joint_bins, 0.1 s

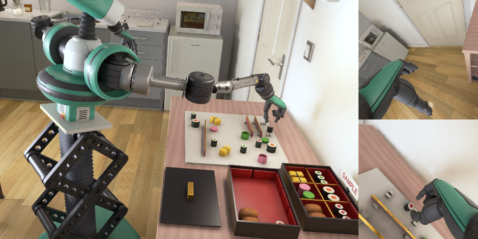R joints 87 42 -80 46 63 -56 35, 708 -432 70, 0 0 -100, 91 -42 -1, 17, tips 15 24 125, 15 69 126, 7 44 74, -10 40 66, -22 39 60. L joints 65 96 -42 132 75 -75 50, 424 339 211, 0 0 -100, -98 -18 0, 96, tips 15 12 123, 21 -106 124, 4 -106 125, -13 -107 122, -28 -104 102. Torso joints 251. Base. Camera -503 -1208 689, 59 69 -43, 78 -62 7

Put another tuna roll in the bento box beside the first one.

128 127 128 126 128 128 127 46 128 128 128 128 128 128 128 128 128 128 128 128 128 128 128 128 128 128 128 128 128 128 255 128 128 128 128 128 128 128 128 128 128 128 128 128 128 128 128 128 128 128
